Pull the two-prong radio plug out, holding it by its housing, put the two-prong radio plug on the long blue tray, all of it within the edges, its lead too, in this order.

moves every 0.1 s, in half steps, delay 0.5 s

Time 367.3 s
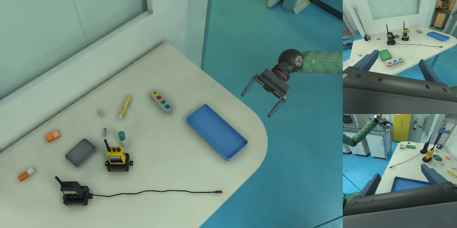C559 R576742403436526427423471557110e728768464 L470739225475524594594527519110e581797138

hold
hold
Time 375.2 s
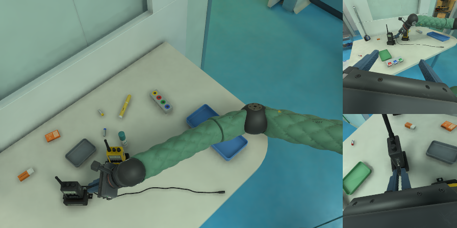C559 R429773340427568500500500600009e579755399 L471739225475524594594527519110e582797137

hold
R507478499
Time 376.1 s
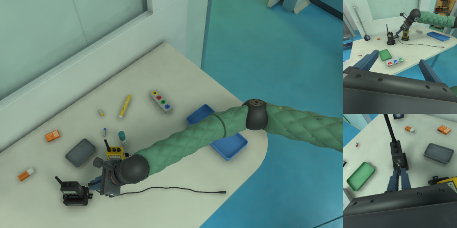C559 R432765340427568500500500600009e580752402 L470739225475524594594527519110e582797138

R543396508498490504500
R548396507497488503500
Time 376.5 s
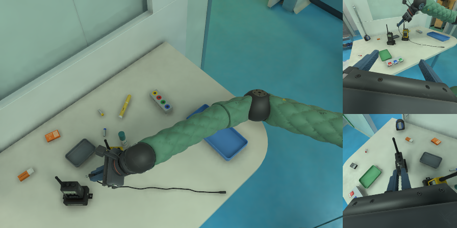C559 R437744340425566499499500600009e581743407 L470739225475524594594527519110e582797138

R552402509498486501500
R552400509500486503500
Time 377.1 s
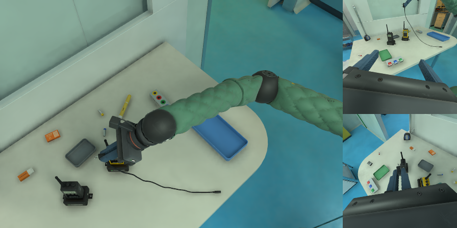C559 R452711343423563489485500599009e586730418 L470739225475524594594527519110e582797138

R553400511498486501500
R557404510498486501500
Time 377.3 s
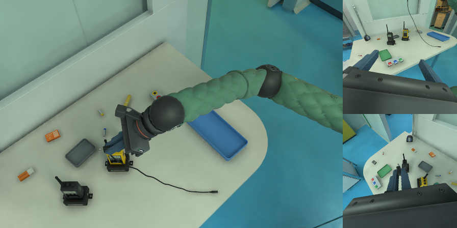C559 R457701344423562484480500598009e588725421 L470739225475524594594527519110e582797138

R571418514500486503500
R586434519500488503500
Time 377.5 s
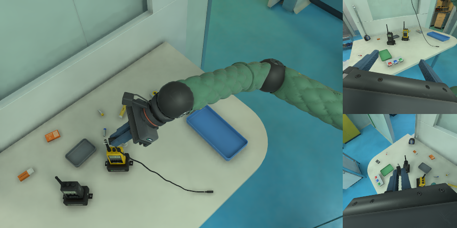C559 R462690345424561480475500597009e589720423 L470739225475524594594527519110e582797138

R597456523500490503500
R600476523498490501500e535520539
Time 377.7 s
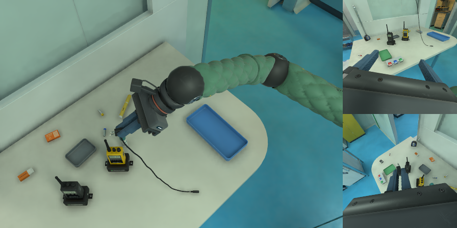C559 R468679346424560476470500595009e591716425 L470739225475524594594527519110e582797138

R601486525498492501500e533528537
R600488526498492501500e539526541
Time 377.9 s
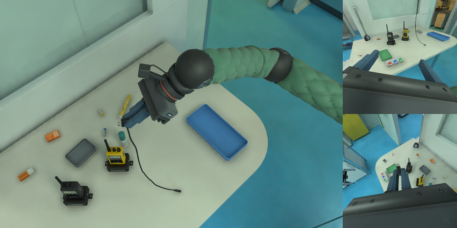C559 R474669346425560472465500594009e593711427 L470739225475524594594527519110e582797138

R594478529498492501500
R589468535498492501500
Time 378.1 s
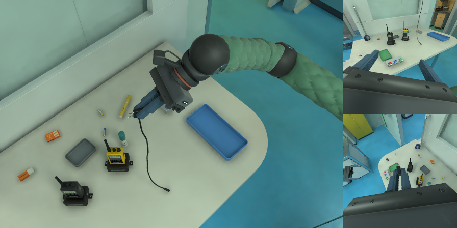C559 R483661348426559468461500592009e597709431 L470739225475524594594527519110e582797138

R580456540498490501500
R570452543498492501500
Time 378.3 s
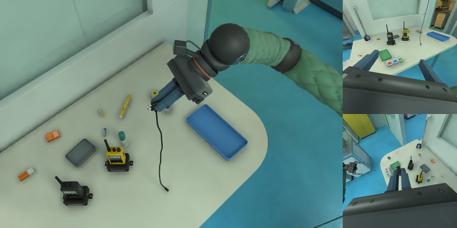C559 R494659351426558465457500590009e601710436 L471739225475524594594527519110e581797137

R564462543498494501500
R567474546
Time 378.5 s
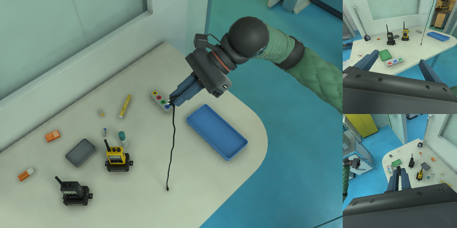C559 R504657354427557463455500589009e606712441 L470739225475524594594527519110e582797138

R565488544500496500500
R564494546500496500500
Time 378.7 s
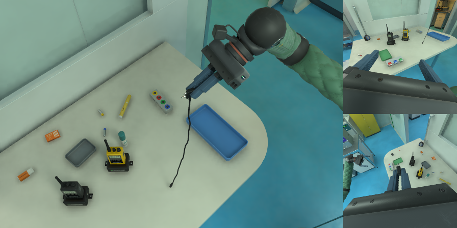C559 R514654357427556461452500588009e612713446 L470739225475524594594527519110e582797138

R563498544
R563502541500498500500
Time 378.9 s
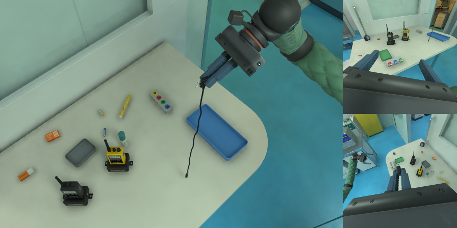C559 R521649362428556458449500586009e616711449 L470739225475524594594527519110e582797138

R563502541
R560500541500498500500e534524519
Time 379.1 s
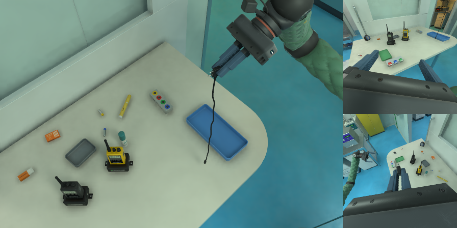C559 R529646367429555457448500586009e621712452 L470739225475524594594527519110e582797138

R549500534e528522515
R536502525500498500500
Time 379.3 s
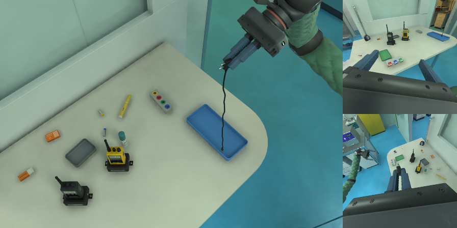C559 R535646372429555456447500585009e626713456 L470739225475524594594527519110e582797138

R520498512
R508498504
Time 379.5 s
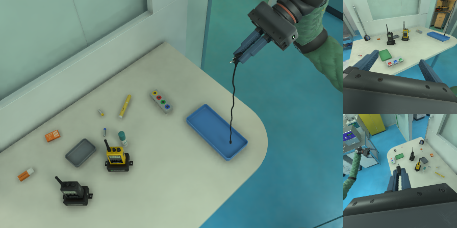C559 R542646376429555455447500585009e631715459 L470739225475524594594527519110e582797138

hold
hold
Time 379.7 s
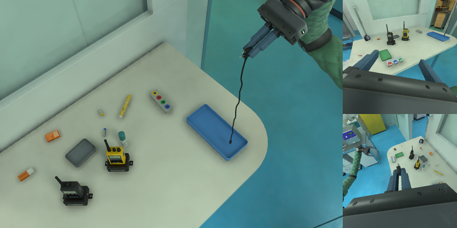C559 R548646381429555455446500584009e636717462 L470739225475524594594527519110e582797138

hold
hold
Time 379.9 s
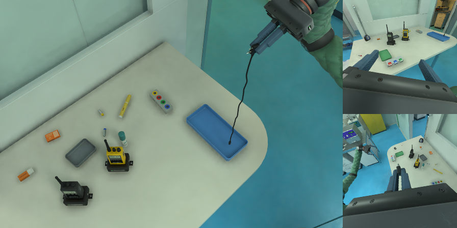C559 R552647384430555455446500584009e639718463 L470739225475524594594527519110e581797138

hold
hold
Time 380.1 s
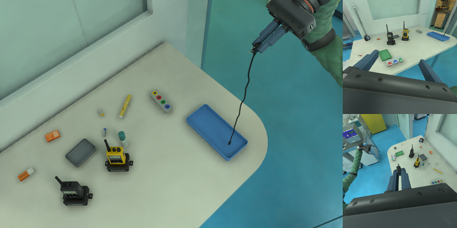C559 R553647384430555454445500584009e640718464 L470739225475524594594527519110e582797138

R504514502
R503532503500500497500
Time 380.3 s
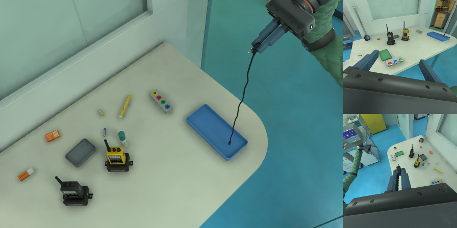C559 R553647384430555455445500584009e640718464 L470739225475524594594527519110e582797138

R494542508
R483546514502500496500
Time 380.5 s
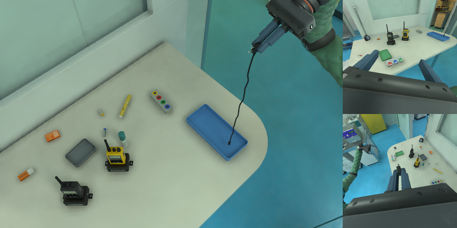C559 R553647384430555455445500584009e640718464 L470739225475524594594527519110e581797138

R468540521
R456528526502500499500
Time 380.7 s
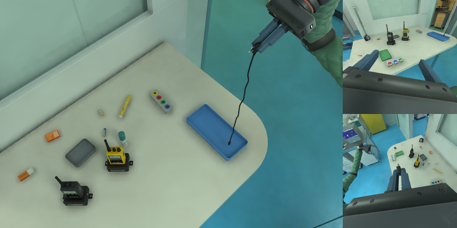C559 R553647384430555455445500584009e640718464 L470739225475524594594527519110e582797138

R449518529
R446512535
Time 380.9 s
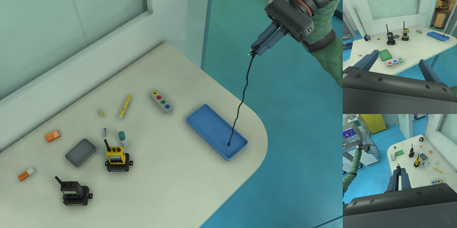C559 R553651384430555455445500584009e641721464 L470739225475524594594527519110e582797138

R444512536
R442514540502500499500
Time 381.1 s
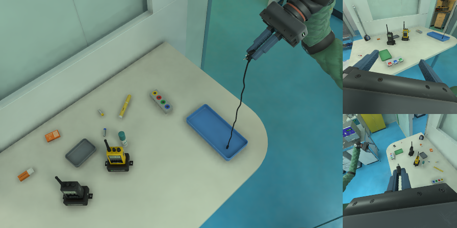C559 R550656386431557455445500584009e642724465 L470739225475524594594527519110e582797138

R437522547
R436528551
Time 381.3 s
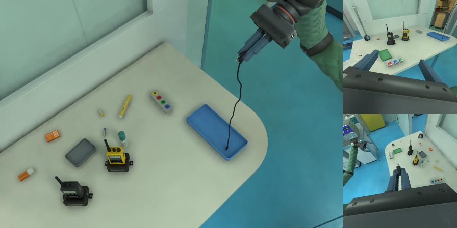C559 R545660388432557455445500584009e641726464 L470739225475524594594527519110e582797138

R434536558502502499500
R433542563e474522485
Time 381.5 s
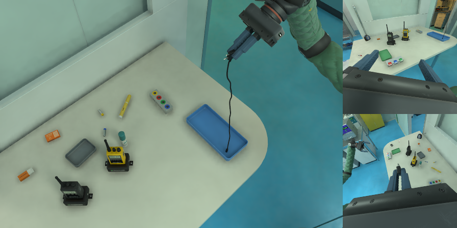C559 R539661392432558455445500584009e639727463 L470739225475524594594527519110e582797138

R436548561502502499500
R439558555503504497500
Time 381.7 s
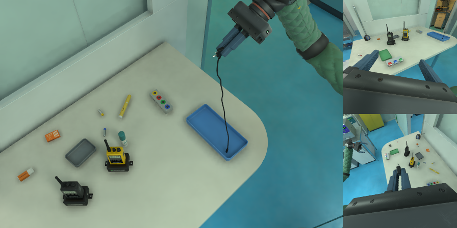C559 R532663396432558455445500583009e637728462 L470739225475524594594527519110e582797138

R453574547503508497500
R467588538503512497500
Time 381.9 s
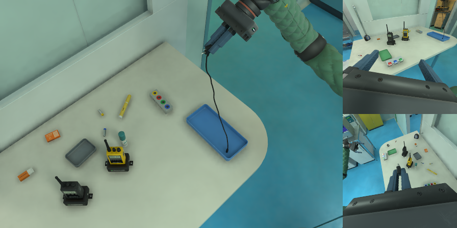C559 R524666402433559455445501583009e636729461 L470739225475524594594527519110e582797138

R487594529503514497500
R508596522502514496500
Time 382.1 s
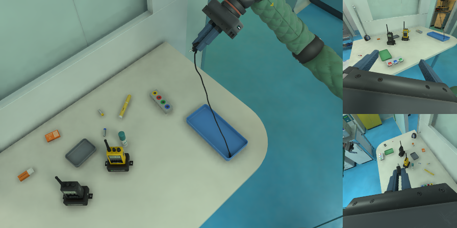C559 R517671409433559456445501584009e634732460 L470739225475524594594527519110e582797138

R533592514502512496500
R553586511502510496500
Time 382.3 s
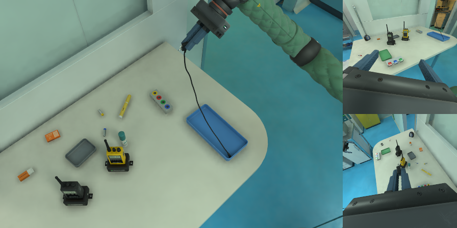C559 R509678415433561457446501584009e632734459 L470739225475524594594527519110e582797138

R569578508502510496500e567554515
R578572506502510496500
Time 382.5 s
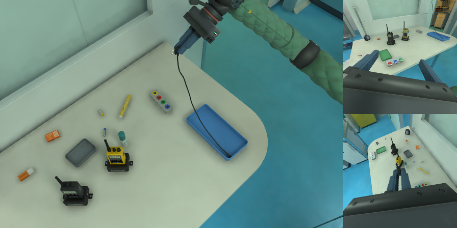C559 R505688419432562460450500586009e634738460 L470739225475524594594527519110e582798138

R583564503500508497500
R587560501500508497500
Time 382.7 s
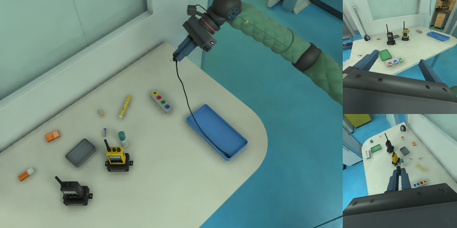C559 R505699422431563465455500589009e639744461 L470739225475524594594527519110e582798138

R583562491500508497500
R573564476500508497500
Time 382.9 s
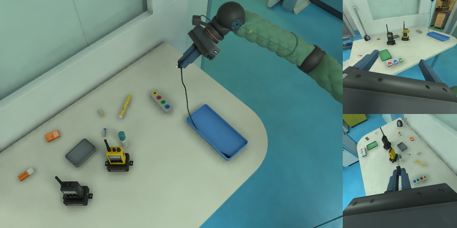C559 R510709423431564468458500591009e646749464 L470739225475524594594527519110e582798138

R555568454500508497500
R539570437500508497500
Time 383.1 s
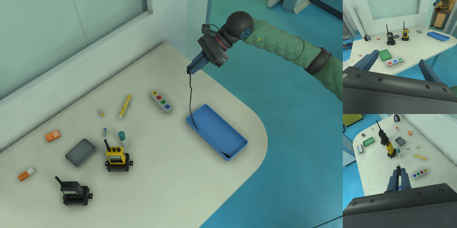C559 R519718423430566472462500593009e656755466 L471739225475524594594527519110e582797138

R525566424500508497500
R520560421499508498500
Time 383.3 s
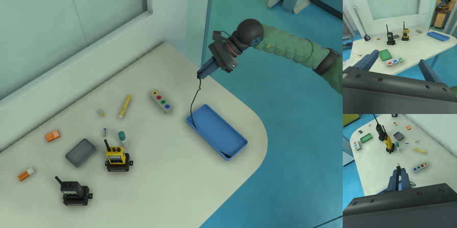C559 R528724423430566474465500594009e667759468 L470739225475524594594527519110e582797138

R518554412500508500500
R518544409500506500500
